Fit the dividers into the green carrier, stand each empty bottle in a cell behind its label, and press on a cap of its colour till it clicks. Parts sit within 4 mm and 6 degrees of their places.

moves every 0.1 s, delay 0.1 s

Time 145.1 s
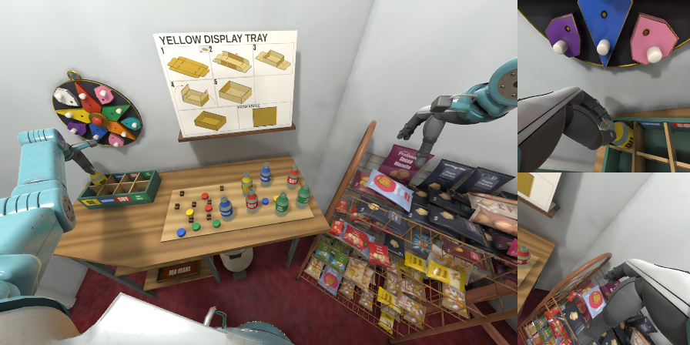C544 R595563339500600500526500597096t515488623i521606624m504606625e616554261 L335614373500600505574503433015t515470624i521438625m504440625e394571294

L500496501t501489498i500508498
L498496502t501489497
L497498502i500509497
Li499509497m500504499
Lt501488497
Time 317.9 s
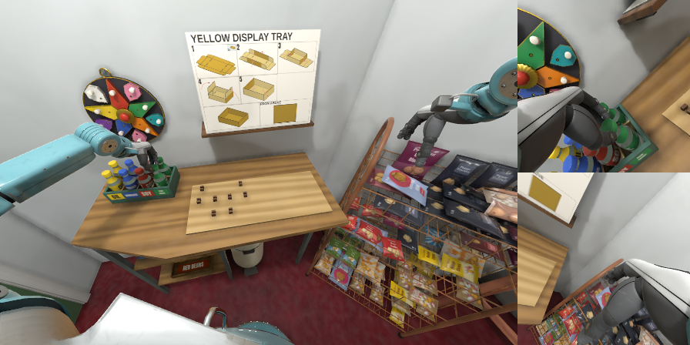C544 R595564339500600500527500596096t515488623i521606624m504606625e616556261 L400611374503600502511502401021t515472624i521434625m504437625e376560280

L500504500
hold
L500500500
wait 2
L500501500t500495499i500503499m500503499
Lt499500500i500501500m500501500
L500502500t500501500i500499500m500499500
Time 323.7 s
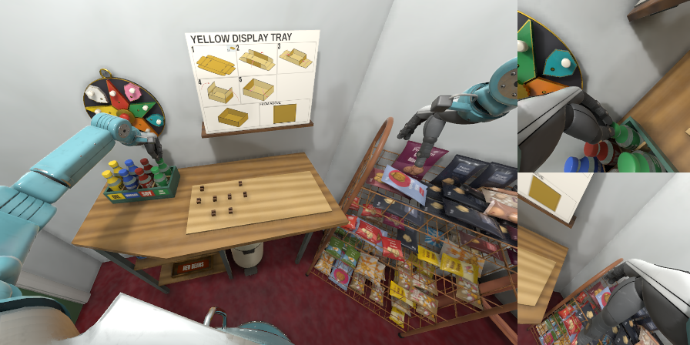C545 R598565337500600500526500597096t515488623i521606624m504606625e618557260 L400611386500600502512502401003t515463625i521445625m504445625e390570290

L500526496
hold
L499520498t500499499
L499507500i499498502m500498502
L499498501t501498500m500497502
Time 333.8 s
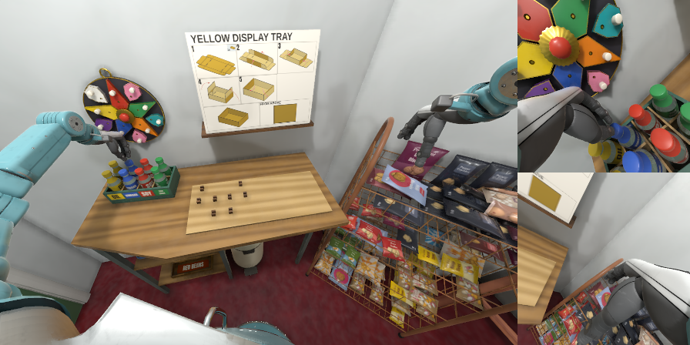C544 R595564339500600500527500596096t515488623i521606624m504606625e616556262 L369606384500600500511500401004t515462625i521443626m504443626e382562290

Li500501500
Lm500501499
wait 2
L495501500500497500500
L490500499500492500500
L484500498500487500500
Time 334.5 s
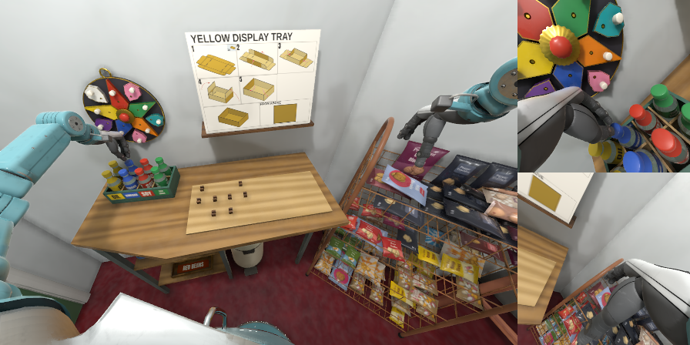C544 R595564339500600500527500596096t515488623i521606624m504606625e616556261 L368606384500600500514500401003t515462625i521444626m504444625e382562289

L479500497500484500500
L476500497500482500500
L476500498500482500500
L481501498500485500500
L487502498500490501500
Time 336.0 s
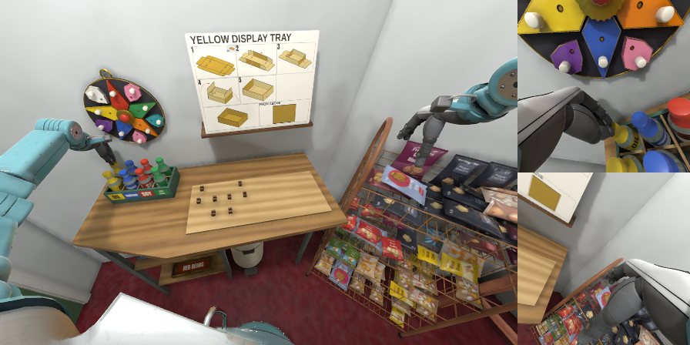C545 R596567339500600500526500597096t515488623i521606624m504606625e616559262 L354613381500600504549503413003t515463625i521444625m504444625e384565289

L501522498
L501516498
L500506500t501499499
L500496498
L501491490e489490489
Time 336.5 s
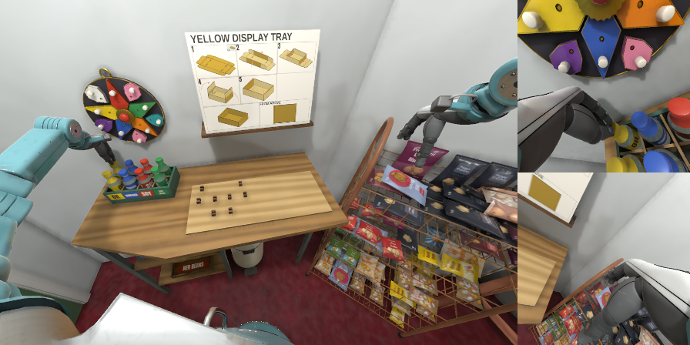C545 R598565338500600500526500596096t515488623i521606624m504606625e618557260 L357611380500600501549500413003t515462624i521444626m504444625e386563287

L502489480t500501500
L504494470
L506500468500500500500
L507506476
L505511487
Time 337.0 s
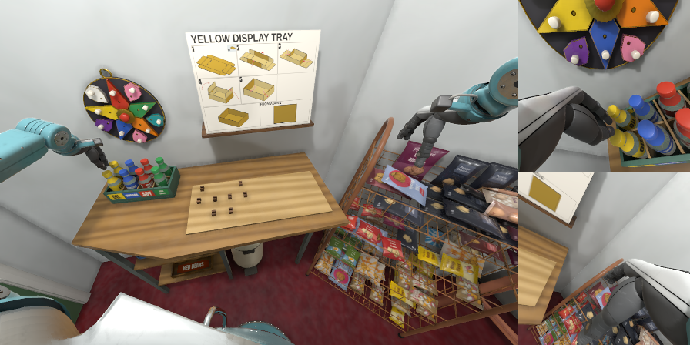C544 R596560338500600500526500597096t515488623i521606624m504606625e617552260 L356604367499600501550501413003t515462624i521444626m504444626e375549274

L502513494
L501513497
L501515497t500500501e500503501
L501520497e501506501
L501523496
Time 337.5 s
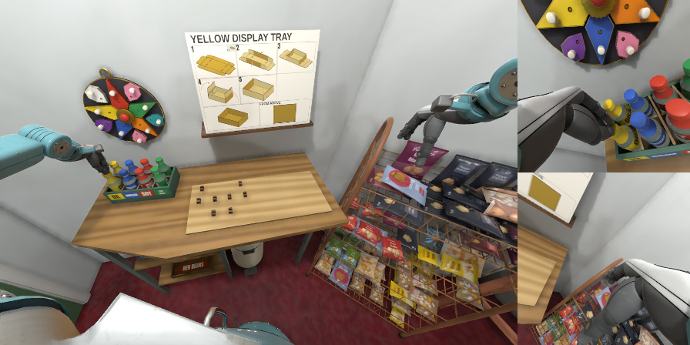C545 R598565337500600500526500596096t515488623i521606624m504606625e618557260 L359611366499600503549503413003t515462624i521444626m504444625e374548272

L501527496
Lm500501500
L500525497t499501501
L499515499
L498503500i501501499
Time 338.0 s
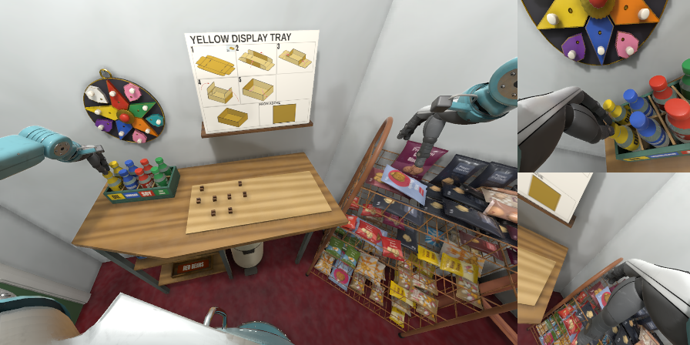C545 R598565337500600500526500596096t515488623i521606624m504606625e618557260 L359611366499600503549503413003t515461624i521443626m504444625e373548273

L498495501t500502500
L499489500
L500489500
Li499499501
hold
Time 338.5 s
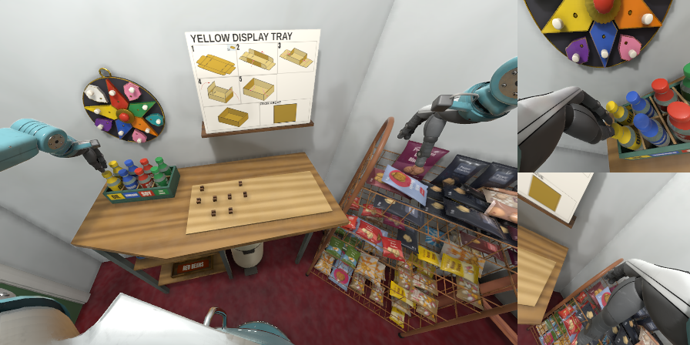C544 R595564339500600500527500596096t515488623i521606624m504606625e616556262 L357606368500600500549500413003t515463625i522445625m504444625e371544275

hold
Lt500499500
hold
hold
L500500500
hold
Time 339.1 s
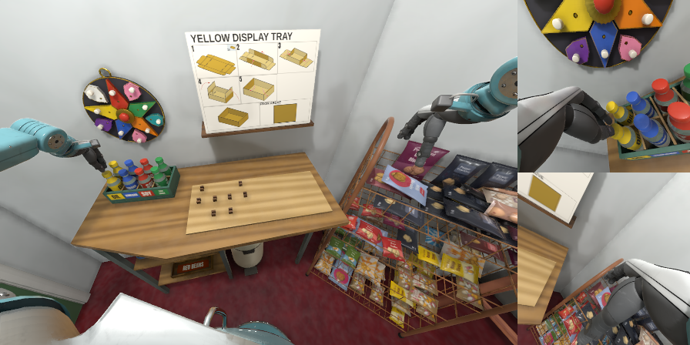C544 R595564339500600500527500596096t515488623i521606624m504606625e616556261 L357606368500600500549500413003t515462625i521444626m504444625e371544275

L500496500t500505500i500496500m500495500
L500490500t500511500i500490500m500489500
L502481497t500516500i500485500m500486500
L507472490t500518500i500482500m500482500
L515471481t500519500i500482500m500483500
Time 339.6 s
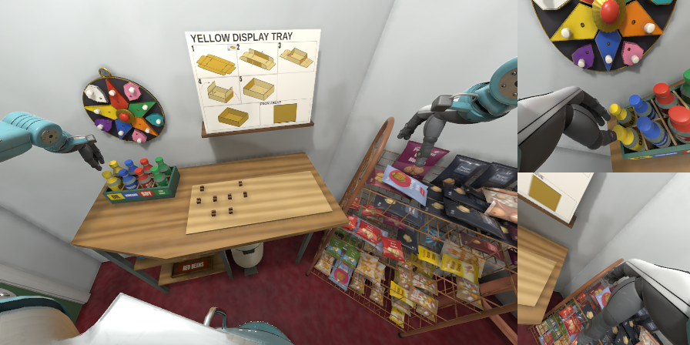C544 R595564339500600500527500596096t515488623i521606624m504606625e616556261 L357601367500600500549500413026t515474625i521432626m504433625e371541274

L522478470t500516500i500485500m500484500
L522489468
L516495475m500495500
L509499486
hold
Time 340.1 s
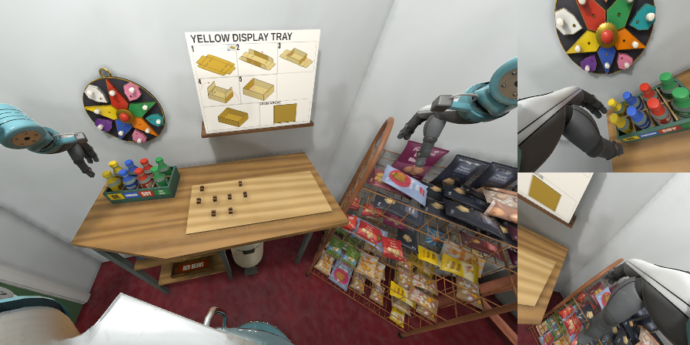C544 R595564339500600500527500596096t515488623i521606624m504606625e616556262 L366593355500600501549501413062t515492625i521415626m504415625e373515267

hold
hold
hold
hold
hold
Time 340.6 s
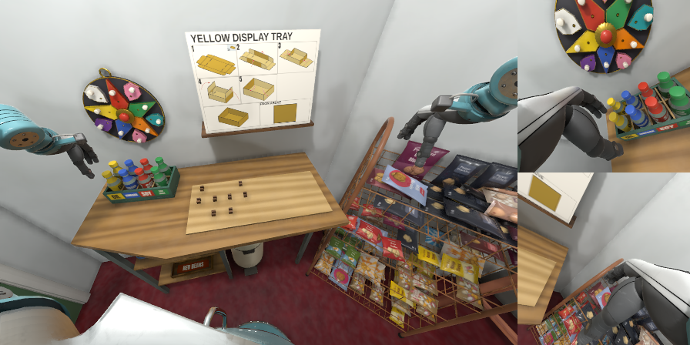C544 R595564339500600500527500596096t515488623i521606624m504606625e616556261 L367593354500600500549500413063t515492625i521415626m504414625e373514266

hold
hold
hold
hold
hold
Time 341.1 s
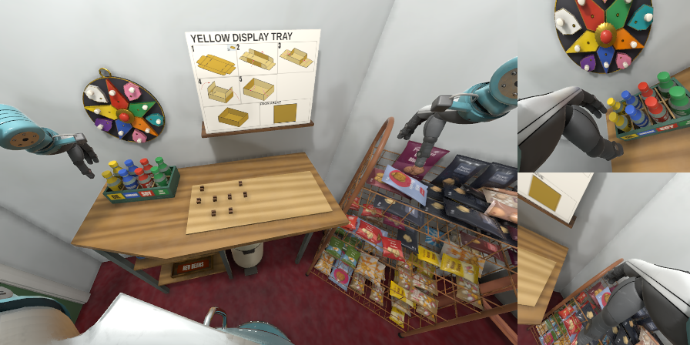C544 R595564339500600500527500596096t515488623i521606624m504606625e616556261 L367593354500600500549500413063t515492625i521415626m504414625e373514266

done
